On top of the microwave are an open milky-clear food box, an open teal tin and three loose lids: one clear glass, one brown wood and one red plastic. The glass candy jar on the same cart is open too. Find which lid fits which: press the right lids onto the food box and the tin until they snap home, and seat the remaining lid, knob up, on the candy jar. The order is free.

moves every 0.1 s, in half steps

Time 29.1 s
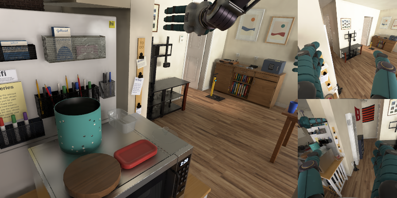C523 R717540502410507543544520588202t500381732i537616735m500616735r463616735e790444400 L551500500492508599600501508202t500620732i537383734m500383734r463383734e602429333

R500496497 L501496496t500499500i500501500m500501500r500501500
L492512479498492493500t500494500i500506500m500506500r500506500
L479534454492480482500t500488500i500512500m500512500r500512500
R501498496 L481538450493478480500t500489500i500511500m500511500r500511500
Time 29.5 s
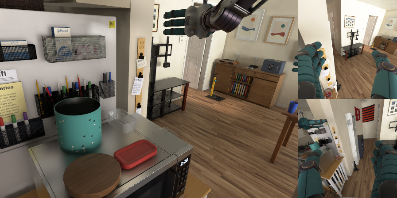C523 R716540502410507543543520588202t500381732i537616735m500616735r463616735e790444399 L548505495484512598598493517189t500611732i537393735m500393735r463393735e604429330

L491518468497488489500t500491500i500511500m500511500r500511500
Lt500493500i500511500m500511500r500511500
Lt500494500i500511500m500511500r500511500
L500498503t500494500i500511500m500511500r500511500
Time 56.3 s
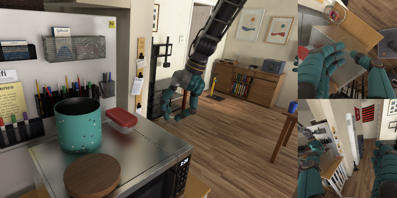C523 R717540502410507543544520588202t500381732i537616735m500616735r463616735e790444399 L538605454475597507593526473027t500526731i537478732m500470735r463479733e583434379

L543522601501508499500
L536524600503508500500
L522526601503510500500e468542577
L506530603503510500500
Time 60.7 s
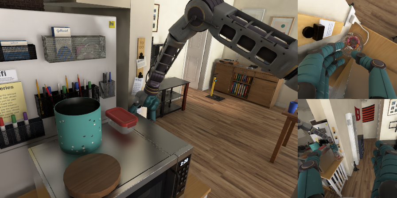C523 R716540502410507543543520588202t500381732i537616735m500616735r463616735e790444399 L495652509475596511589527463034t500529731i537475732m500467735r463476733e549490427

L545390487t500507501i500492502m500497500r500491502e524424468
L563382482m500499500r500492501
L574388475t500503501i500496501m500501500r500495501
L579394464497500497500
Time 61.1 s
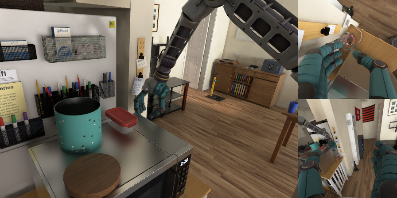C523 R717540502410507543543520588202t500381732i537616735m500616735r463616735e790444399 L508629505475596512588528463041t500535732i537468734m500465735r463467734e556471419

L571398449i500498500
L553408421498496496500t500501500
L531420398503492494500
L509436378507484493500e524436400
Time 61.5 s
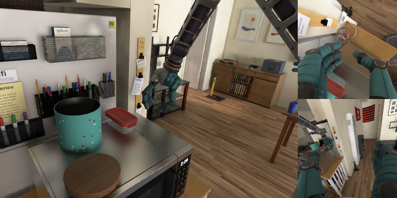C523 R717540502410507543543520588202t500381732i537616735m500616735r463616735e790444399 L517611489474596514590529467042t500536732i537466734m500466735r463467734e567452404

R501496496 L493446372509480490500e522444398
L481456366511478488500
L477458368512478490500
L478460367514478491500
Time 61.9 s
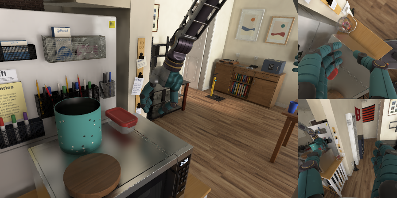C523 R716540502410507543543520588202t500381732i537616735m500616735r463616735e790444399 L514603463477595520595527483042t500536732i537466734m500466735r463467734e574439382

R504498498 L478460369512478492500
L477464379510480492500
L477472395510482492500
L473478405508482494500
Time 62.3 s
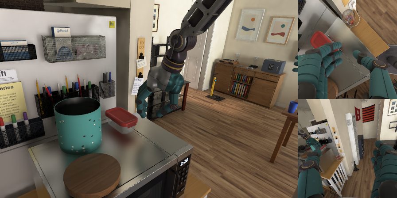C523 R717540502410507543543520588202t500381732i537616735m500616735r463616735e790444400 L510596440477594527597524499042t500536732i537466734m500466735r463467734e585432369

L467482405508484494500
L463482404508484494500
L457486399508484494500
L447492395511482494500
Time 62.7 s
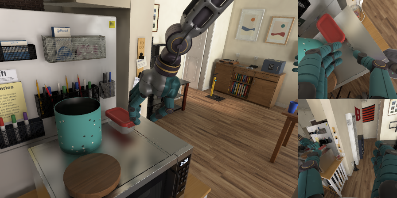C523 R717540502410507543543520588202t500381732i537616735m500616735r463616735e790444400 L502593421478593531597519512042t500536732i537466734m500466735r463467734e590429365

L438498390513480495500
L431502386513478495500
L427504384513478495500
L422504383515476495500
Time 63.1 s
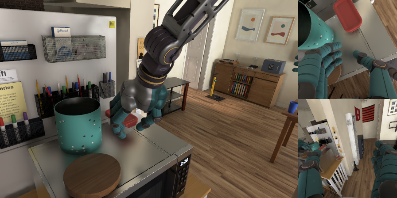C523 R717540502410507543543520588202t500381732i537616735m500616735r463616735e790444400 L488594399477590537595513528042t500536732i537466734m500466735r463467734e584432364

L424504385515476495500
L424504385514476497500
L425506386513478498500
L428512389513478498500e431546483
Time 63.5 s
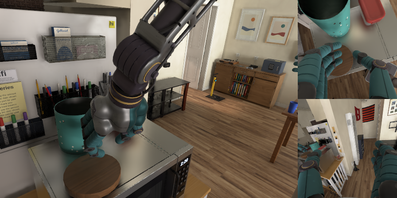C523 R717540502410507543543520588202t500381732i537616735m500616735r463616735e790444400 L472595376475587543590505543042t500536732i537466734m500466735r463467734e570439364

L436520401513478498500
L456530430511482499500
L476532461507488501500
L494520486
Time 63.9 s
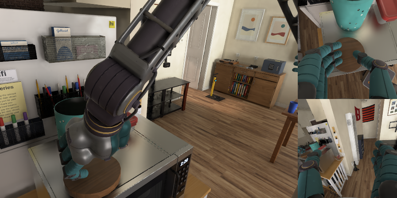C523 R716540502410507543544520588202t500381732i537616735m500616735r463616735e790444400 L463602364473584547585499552042t500536732i537466734m500466735r463467734e558449360

L503504497
hold
L504496498499498501500
Lt500502501i500497501m500499501r500497501
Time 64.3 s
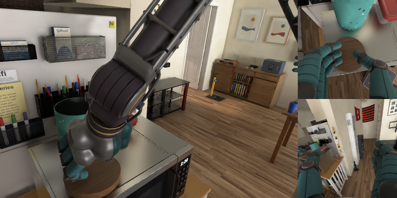C523 R717540502410507543543520588202t500381732i537616735m500616735r463616735e790444400 L463602364471584546585500553042t500536732i537466734m500466735r463467734e558449360

R500496494 Lt500516505i500479504m500484504r500478504
Lt500543508i500441505m500456506r500429503
Lt500563504i500397487m500435502r500391482
Lt500567495i500397470m500437495r500406474
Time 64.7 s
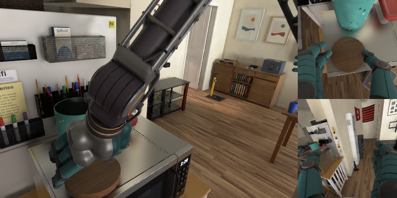C523 R716540502410507543544520588202t500381732i537616735m500616735r463616735e790444400 L463602364471584546585500553143t500584740i537385735m500413741r463378732e558449360

Lt500544493m500459493r500448477
Lt500524494r500478486
Lt500511497i500489491r500486489
Lt500508497
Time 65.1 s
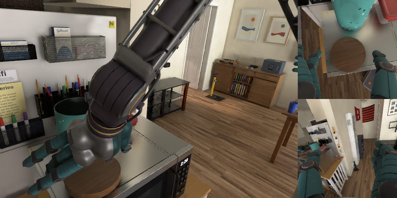C523 R717540502410507543544520588202t500381732i537616735m500616735r463616735e790444400 L463602364471584546585500553202t500618733i537338709m500384735r463340710e558449360

L503496497t500503499m500499500
L504500498
L506516500
L504534501
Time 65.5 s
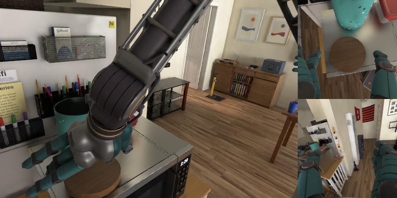C523 R717540502410507543544520588202t500381732i537616735m500616735r463616735e790444400 L463604364471584546585500553202t500620732i537336707m500383735r463337707e557450360

L504546501
L503546500
L504544498499498499500
L504532496
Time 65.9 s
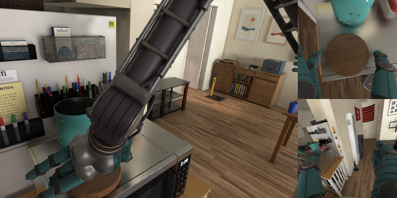C523 R716540502410507543544520588202t500381732i537616735m500616735r463616735e790444400 L463614365472584546585499553202t500620732i537336707m500383735r463337707e551455360

L503514497
hold
hold
Lt500496500m500504500
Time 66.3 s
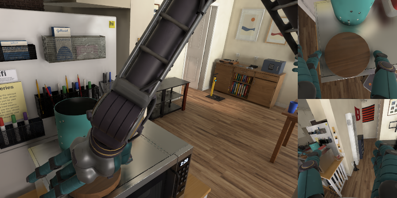C523 R717540502410507543544520588202t500381732i537616735m500616735r463616735e790444400 L464616364472584545585500553202t500619732i537336707m500383735r463337707e550456360

Lt500490500m500510500
Lt500489500m500511500
Lt500490499m500511499
Lt500492499m500511499
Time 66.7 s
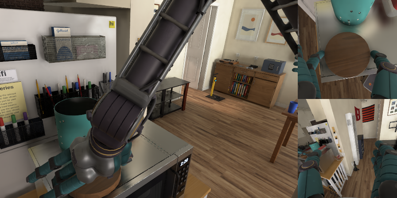C523 R716540502410507543544520588202t500381732i537616735m500616735r463616735e790444400 L463616364472584545584500554180t500606732i537336707m500398735r463337707e550456360

Lt500494500m500510500
Lt500494500m500501500
Lt500500501m500504501
Lt500491503i500505505m500524503r500505504
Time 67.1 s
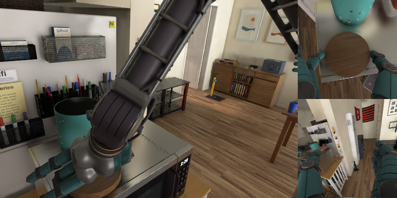C523 R716540502410507543544520588202t500381732i537616735m500616735r463616735e790444400 L463616364472584545584500553174t500604732i537336707m500401734r463337707e550456360

Lt500479504i500510508m500544502r500510508
Lt500469504i500510508m500553500r500510508
L504498498i500510508r500510508
Lt500465503i500510507m500553498r500510507
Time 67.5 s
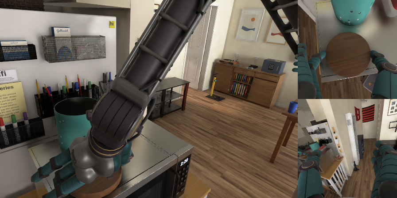C523 R716540502410507543544520588202t500381732i537616735m500616735r463616735e790444400 L463616364472584545584499553169t500603733i537348717m500405735r463349717e550456360

Li500511507r500511507
Lt500466503i500511507r500511507
L503488497t500469503i500511507m500552499r500511507
L503462497t500470503i500511506m500550499r500511506
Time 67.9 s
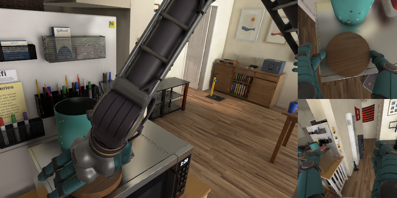C523 R716540502410507543544520588202t500381732i537616735m500616735r463616735e790444400 L464615364472585545584499553169t500603733i537362726m500405735r463362726e550456360

L501426499501498501500t500471503i500511506m500547500r500511506
L503386497501494501500t500472503i500508504m500546500r500511505
L504364498500494500500t500473503i500508503m500544500r500508504
L501354501500494500500t500472503m500546500
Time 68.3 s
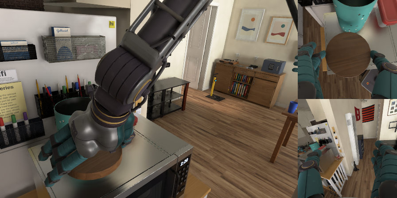C523 R717540502410507543544520588202t500381732i537616735m500616735r463616735e790444400 L464593364469584544582500557169t500603732i537374731m500405735r463374731e563445361

L492358515500496500500t500467504i500503501m500552499
L478370536501496499500t500466504m500553499
R500496497 L462390563503496500500t500465504
L449422592503494500500
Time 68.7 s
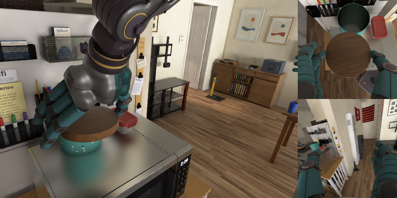C523 R717540502410507543544520588202t500381732i537616735m500616735r463616735e790444400 L459569374468585542579500561169t500603732i537375732m500406735r463375732e577436362

L440452610501494501500
L436472620501494501500
L436482620503496503500
L440490616502494504500
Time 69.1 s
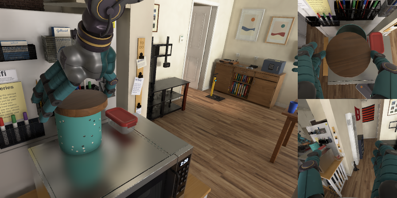C523 R716540502410507543544520588202t500381732i537616735m500616735r463616735e790444400 L445566398467585540576499565169t500603732i537375732m500406735r463375732e573438366

L445496604503494506500
L461508578503496506500
L478516545503496506500
L492510517
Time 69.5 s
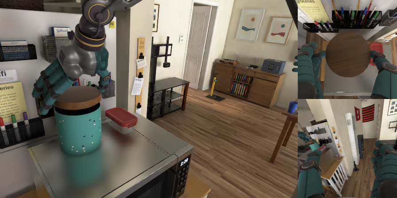C523 R716540502410507543544520588202t500381732i537616735m500616735r463616735e790444399 L437569413465585539574499567169t500603732i537375732m500406735r463375732e567443371

hold
hold
hold
L503494497
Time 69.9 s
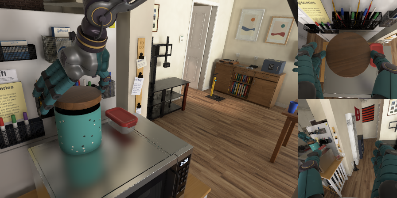C523 R717540502410507543544520588202t500381732i537616735m500616735r463616735e790444399 L437569413464584540574500567169t500603732i537375732m500406735r463376732e567442371

hold
hold
L503496497
hold
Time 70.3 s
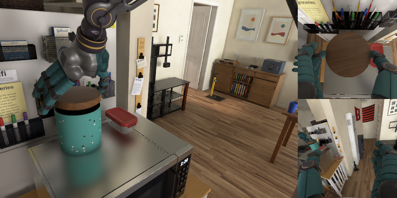C523 R716540502410507543543520588202t500381732i537616735m500616735r463616735e790444399 L437569413464584540574500567169t500603732i537375732m500406735r463376732e567443372

L504494496
hold
hold
L503494494496500504500
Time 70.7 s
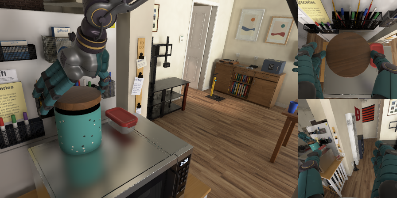C523 R717540502410507543544520588202t500381732i537616735m500616735r463616735e790444399 L437569413464584540574500567169t500603732i537375732m500406735r463376732e567443372

L503496494492500509500
L504498496488500513500
L508498500488500513500
L510498501491500510500
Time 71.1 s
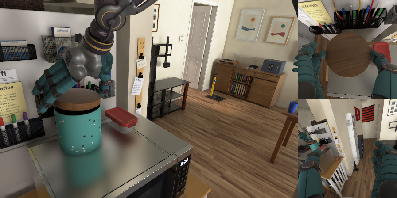C523 R717540502410507543544520588202t500381732i537616735m500616735r463616735e790444399 L437570413456584533574512567169t500603732i537375732m500406735r463376732e570440372

L507498498495500506500
L506500500
L506498500
L507498501
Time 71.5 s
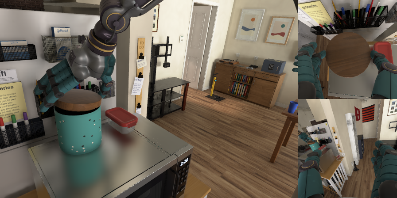C523 R716540502410507543544520588202t500381732i537616735m500616735r463616735e790444399 L438571413455584532573514566169t500603732i537375732m500406735r463376732e571440372

L510498501503500497500
L508500500505500494500
L503502494508500491500
L498506493511500491500
